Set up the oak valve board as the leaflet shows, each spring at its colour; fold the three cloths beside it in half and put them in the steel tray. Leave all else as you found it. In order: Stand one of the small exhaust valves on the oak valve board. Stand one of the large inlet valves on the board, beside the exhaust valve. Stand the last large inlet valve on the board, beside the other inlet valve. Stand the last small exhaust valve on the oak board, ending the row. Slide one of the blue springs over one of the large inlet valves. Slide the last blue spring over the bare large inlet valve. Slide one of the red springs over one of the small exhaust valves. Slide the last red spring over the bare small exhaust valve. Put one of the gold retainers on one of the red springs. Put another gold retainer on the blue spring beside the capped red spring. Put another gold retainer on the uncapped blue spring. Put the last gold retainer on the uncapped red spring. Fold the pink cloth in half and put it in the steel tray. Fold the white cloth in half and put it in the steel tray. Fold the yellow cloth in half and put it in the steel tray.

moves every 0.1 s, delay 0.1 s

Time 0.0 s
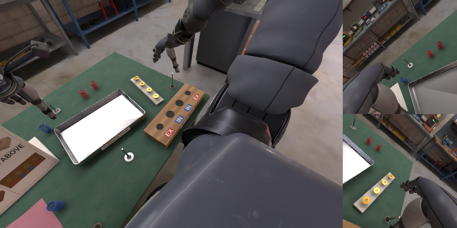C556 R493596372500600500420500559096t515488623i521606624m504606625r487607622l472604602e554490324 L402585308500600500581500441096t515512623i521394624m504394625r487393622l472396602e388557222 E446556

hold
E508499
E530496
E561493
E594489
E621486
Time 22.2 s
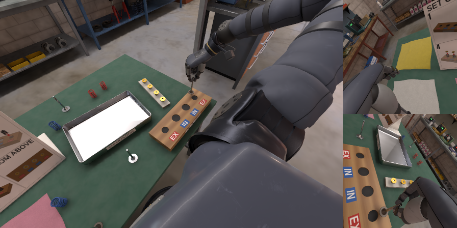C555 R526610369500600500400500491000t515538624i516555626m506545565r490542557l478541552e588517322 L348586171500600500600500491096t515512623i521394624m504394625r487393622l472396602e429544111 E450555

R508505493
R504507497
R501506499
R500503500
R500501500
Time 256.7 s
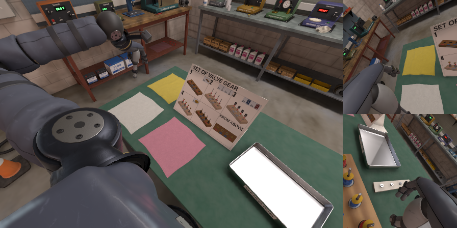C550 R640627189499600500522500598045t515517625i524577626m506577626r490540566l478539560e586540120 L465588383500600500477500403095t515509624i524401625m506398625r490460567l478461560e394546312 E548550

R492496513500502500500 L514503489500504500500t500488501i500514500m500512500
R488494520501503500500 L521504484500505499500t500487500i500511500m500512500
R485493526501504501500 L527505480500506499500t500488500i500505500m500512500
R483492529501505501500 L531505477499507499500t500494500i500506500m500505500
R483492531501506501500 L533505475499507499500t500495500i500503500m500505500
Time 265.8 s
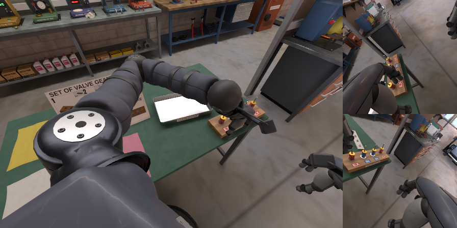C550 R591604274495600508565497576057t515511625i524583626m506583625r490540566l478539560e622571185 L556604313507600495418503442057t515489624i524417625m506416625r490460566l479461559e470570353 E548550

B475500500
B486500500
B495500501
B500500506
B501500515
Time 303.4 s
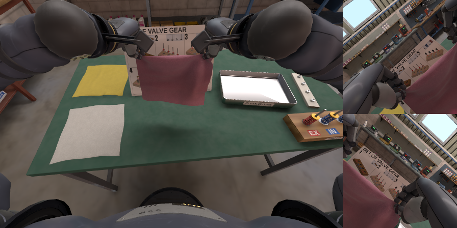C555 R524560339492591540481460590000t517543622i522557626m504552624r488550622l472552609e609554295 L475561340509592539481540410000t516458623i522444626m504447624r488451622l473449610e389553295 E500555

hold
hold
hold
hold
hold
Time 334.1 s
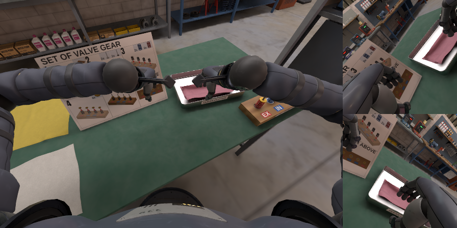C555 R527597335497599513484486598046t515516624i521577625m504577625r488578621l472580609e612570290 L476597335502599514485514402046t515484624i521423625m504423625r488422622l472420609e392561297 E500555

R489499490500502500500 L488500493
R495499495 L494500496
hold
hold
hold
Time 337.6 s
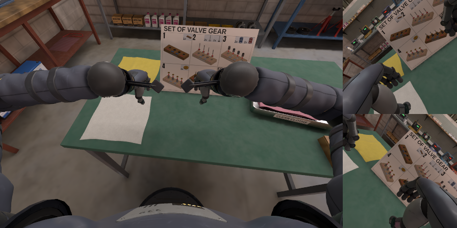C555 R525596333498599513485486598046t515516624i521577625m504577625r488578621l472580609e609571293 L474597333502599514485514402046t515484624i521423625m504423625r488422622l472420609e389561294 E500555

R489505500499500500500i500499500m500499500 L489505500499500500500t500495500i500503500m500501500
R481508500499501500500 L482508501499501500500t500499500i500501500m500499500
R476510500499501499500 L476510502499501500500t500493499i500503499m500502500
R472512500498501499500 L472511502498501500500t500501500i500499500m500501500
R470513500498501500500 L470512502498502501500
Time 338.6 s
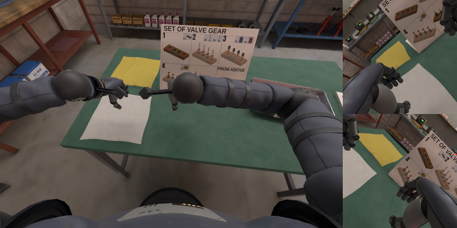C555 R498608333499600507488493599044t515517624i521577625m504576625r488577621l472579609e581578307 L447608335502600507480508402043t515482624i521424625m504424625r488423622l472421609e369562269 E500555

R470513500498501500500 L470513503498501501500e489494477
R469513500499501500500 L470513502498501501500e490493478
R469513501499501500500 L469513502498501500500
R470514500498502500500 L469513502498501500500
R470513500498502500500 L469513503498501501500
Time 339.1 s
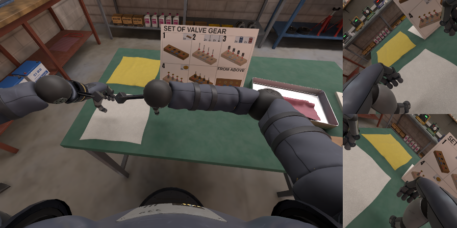C555 R481616333500600503491497600044t515517624i521577625m504576625r488577621l472579609e563582309 L430616336501600503478503402043t515482624i521424625m504424625r488423622l472421609e364559257 E500555

R469513500498501500500e470503500 L469513503498501501500
R470514500e471502499 L470514502498501500500
R474516500499501500500e474504498 L474516502499501500500
R478518500e479500499 L479518502499501501500
R487520500e489495501 L488520501
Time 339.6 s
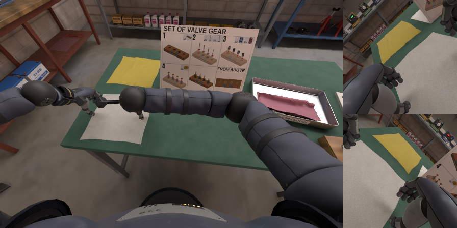C555 R466624333500600500493500600044t515517624i521577625m504576625r488577621l472579609e548584308 L415624338500600500476500403043t515482624i521424625m504424625r488423622l472421609e363559251 E500555

R496520501e497501499 L495521500
R500517500e500506498 L499517500500500500500
R501512499e501505498 L501511500
R501506500 L501505500
R500501500499500500500
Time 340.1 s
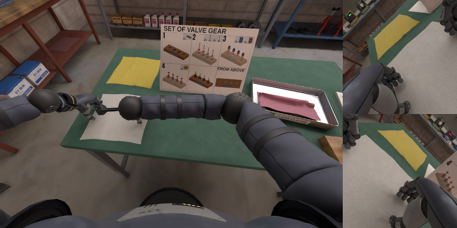C555 R464632333500600501493499600044t515517624i521577625m504576625r488577621l472579609e548585308 L413632338500600500476500403043t515482624i521424625m504424625r488423622l472421609e363560251 E500555

R500500500
hold
hold
R500500499 L500501499
R500501499501501501500
L500501499
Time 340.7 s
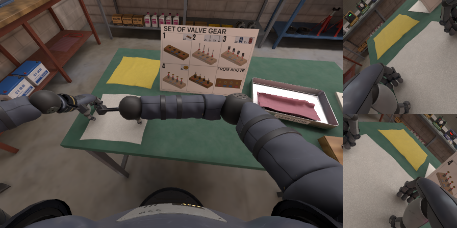C555 R464633333500600500493500600044t515517624i521577625m504576625r488577621l472579609e548586308 L414633338500600500476500403043t515482624i521424625m504424625r488423622l472421609e363560251 E500555

R500501500500500500500 L500501500
R500502500 L500502500
R500502500 L500502500
R500503500 L500502500
R500503500 L500502500
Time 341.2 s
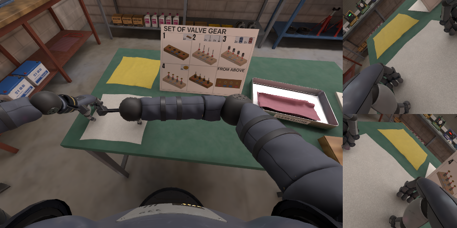C555 R464634333500600500493500600044t515517624i521577625m504576625r488577621l472579609e548586307 L413634338500600500476500403043t515482624i521424625m504424625r488423622l472421609e363561252 E500555

R501504500 L500503500
L500504500t500501500
L500505500
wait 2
Rt500508500i500492500m500492500r500492500l500492500 L500504500t500492500i500508500m500507500r500509500l500509500
Rt500512500i500488500m500488500r500488500l500488500 Lt500489500i500512500m500511500r500512500l500512500
Ri500488500m500491500r500488500l500489500 Lt500489500m500511500r500512500l501512500
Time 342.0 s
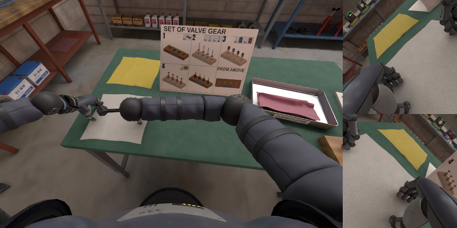C555 R464634334499600501493499600037t515520625i521570625m504574626r488570622l472572609e547586308 L413634338500600501476501403036t515479624i521426626m504430625r488430622l472428609e363561252 E500555

Rt500511500i500495500m500501499r500495500l500495500 L500504499t500490500i500500499m500504500r500505500l501505500
R500504498t500505500i500496500r500497500l500497500 Lt500497500i500498499m500504500r500503500l500503500
Rt500503499i500499500m500497499r500497500l500496500 Lt500497500
R501503501t501505498i500496499m500494500 L499503500t501500500i500504500m501500500l500501500
Rt502509497i500495498m500492499r500497500 Lt501496499i500507500m501500500
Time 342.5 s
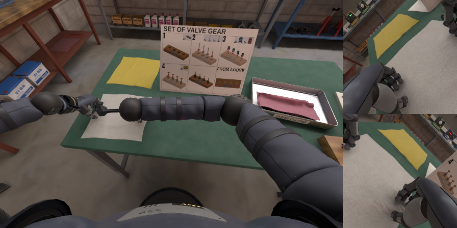C555 R464634333499600500493500600023t515528624i521563625m504570625r488562622l472564609e547586308 L413634338500600500476500403023t515470624i521426625m504437625r488437622l472435609e363561252 E500555

Rt501510497i500495498 Lt501491498i500510499m500501500l500501500
R500503501t501508498 Lt501491497m500502499r500501500
R500503500l500499500 L499503498t501493498i500509498m500502499r500502500l500502500
Ri500499500 Lm500502500
R500500500m500498500r500499500 L500500500500500500500t499507502i499500500m500498501r500501500
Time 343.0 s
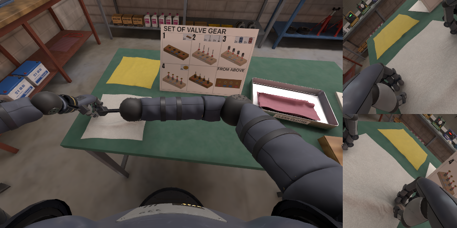C555 R464634334499600501493499600009t516538622i521558623m504567624r488561622l472563609e547586307 L413634338500600501476501403010t516461621i521432625m504438624r488438622l472436609e363561252 E500555

Rt500501500i500499500 Lt499504501i500501500m500499500
Ri500499500l500499500 Lt500498500i500502500m500501500
Rt500501500i500499500m500498500r500499500 Lt501493499i500503500
Rt500501500i500498500
Rm500498500r500499500l501499500 Lt500496499i500503499m500502499r500502500l500501500
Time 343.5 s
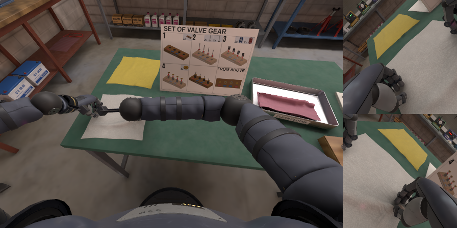C555 R464634334500600500493500600007t516539622i521557624m504566624r488559622l472561609e547586307 L414634338500600501476501403006t516459622i521436625m504439624r488439622l472437609e363561252 E500555

Lt499516503i500496501m500493501r500492500l500492500
R500499500t500496501i500504501m500500501r500503500l500503500 L500498500t499519503i500493501m500490501r500490500l500490500
R501498500501500500500t499489503i500510502m500503501r500508500l500508500 L500497500
R501496501t499485503i500514502m500505501r500510500l500511500 L500497499501500500500
R501496502502500500500t499488502m500505500r500509500l500509500 L500497499
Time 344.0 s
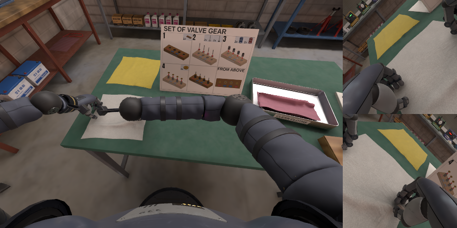C555 R464633334500600501493499600016t515533623i521562625m504567625r488564622l472566609e548586307 L414633338500600501476501403030t515476625i521430625m504430625r488430622l472428609e363561251 E500555

R501497504 L500498498502500499500
R501500505502500500500t500497500 L500499498
R500500505502500500500 L500500497502500500500
R500501505
R501500504501500500500 L500501498501500500500
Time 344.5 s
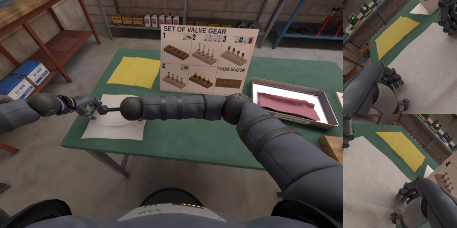C555 R464633336500600504493496600032t515524625i521570626m504571625r488571622l472573609e548585308 L413632337501600504476504403032t515477625i521430625m504429625r488429622l472427609e362560249 E500555

R501500502
L500500499
hold
hold
L500500500
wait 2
R500501500 L500501500
R500503500 L500503500
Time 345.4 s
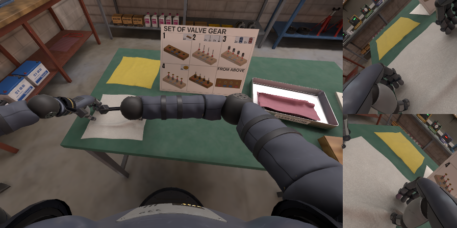C555 R465633337500600505493495600032t515523625i521570626m504571625r488571622l472573609e548585308 L413633337501600505476505403032t515477625i521430625m504429625r488429622l472427609e362560249 E500555

R500503500 L500503500
R500503500 L500503500
R500504500 L500503500
hold
L500503500
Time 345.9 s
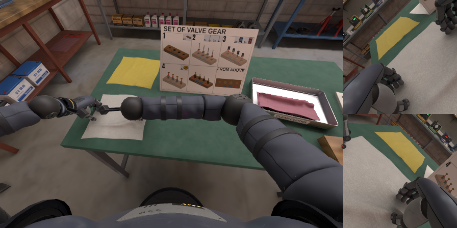C555 R464634337500600505493495600031t514524624i521570626m504571625r488571622l472573609e548586308 L413634337501600505476505403032t515477624i521430625m504429625r488429622l472427609e362560250 E500555

R501504502501500500500 L500503501
R501504503 L500503503
R501504503t501499500 L500503505
R501504504 L500503506t501499500
R501504505t501500500 L500503507
R501503505 L500503508t501495499
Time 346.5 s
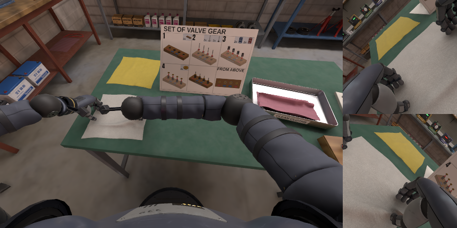C555 R464633338499600505493495600034t515521624i521570626m504571625r488571622l472573609e548586308 L413633339501600504476504403037t515482625i521430625m504429625r488429622l472427609e363561252 E500555

R501503506 L500503508501500499500
R501504506t501503500 L500503508t500491499
R501504506t501505500 L500503508t500490499
R501504506t501507499 L500503508t500489499
R501504507t501509499 L500502508t500489498
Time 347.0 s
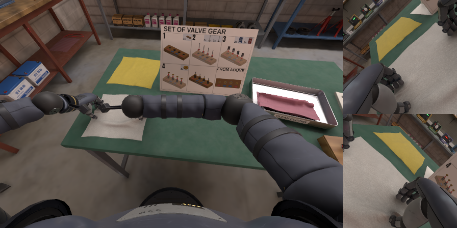C555 R464633340499600505493495600038t515517625i521570626m504571625r488571622l472573609e548586309 L414633342501600505476505403036t515481625i521430625m504429625r488429622l472427609e363562254 E500555

R501504507t501511499 L500502508t500490498
R502503507t501512499 L501502508
R502503506t501513498 L501501507
R502503505t501512498 L500502507t500499500
R501503505 L500502507t499500501
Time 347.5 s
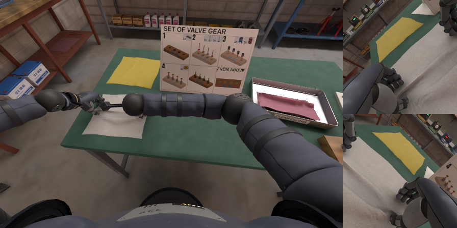C555 R465633342499600505493495600030t516525624i521570626m504571625r488571622l472573609e548585308 L414634345502600505476505403028t516473623i521430625m504429625r488429622l472427609e364563256 E500555

R501503505t500506499 L500503506t499500501
R501503505 L500503506t499499500
R501503505t499502500 L499503506
L499504505
R501503504t499501500
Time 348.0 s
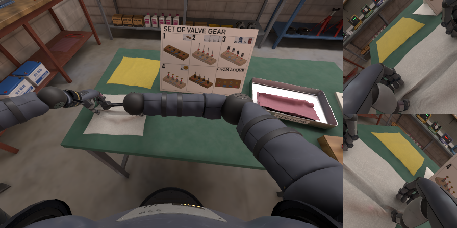C555 R465634343499600506493494600029t516527624i521570626m504571625r488571622l472573609e548585308 L414633347502600505476505403034t516479625i521430625m504429625r488429622l472427609e365563258 E500555

Lt498494499
Rt498501500
Rt499505500i500494500m500495500r500495500l500495500 Lt499496499i500505500m500505500r500505500l500505500
R501504502499500500500t499504500 L499503502500500501500t499498500
R501504501498500499500i500493499r500495500l500495500 L499503501499500501500i500505500m500505500r500505500l500505500
R501504500498500499500t499499500i500493500m500495500r500495500l500494500 L499503500t499499500i500506500m500505500r500506500l500505500
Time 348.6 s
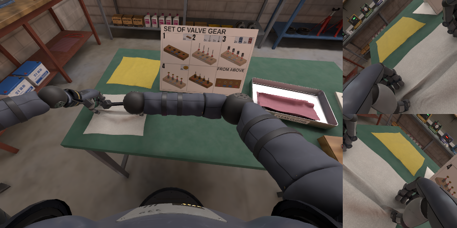C555 R465633343499600504493496600023t516527625i521564626m504566625r488566622l472568609e548585308 L414633347501600504476504403030t516479625i521434626m504434625r488434622l472432609e365563258 E500555

R500504500498500499500i500494500r500495500l500494500 L499503499498500501500i500505500m500505500r500505500l500505500
R500504499i500495500m500495500r500495500l500494500 L499503498i500506500m500505500r500506500l500505500
R501503499499500500500i500494500m500495500r500495500l500494500 L500503499499501500500i500506500m500505500r500506500l500505500
R501503499499500500500i500494500m500495500r500495500l500494500 Li500506500m500505500r500506500l501506500
R501504499i500494499m500495500r500495500l501494500 L499503499499500500500i500506500m500505500r500506500l501506500
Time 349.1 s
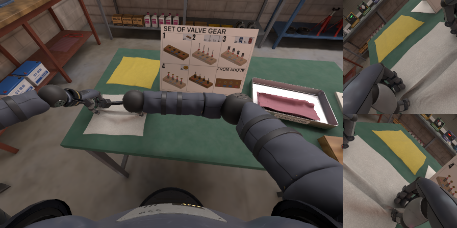C555 R465634342500600502493498600015t516527624i521556626m504558625r488558622l472558610e548585308 L414634346500600502475502403020t516477624i521443626m504442626r488444622l472441609e365563258 E500555

Ri500492499m500495500r500495500l501494500 Li500507500m500506500r500506500l500506500
Ri500497499m500495500r500495500l500494500 Li500508499m500506500r500506500l500505500
R500504498i499497499m500495500r500495500l500494500 Li500509498m500506500r500506500l500505500
Rm500495500r500495500 Lm500504499r500505499l500506500
Rm500494500r500495500 Lt500489498i500505498m500503498
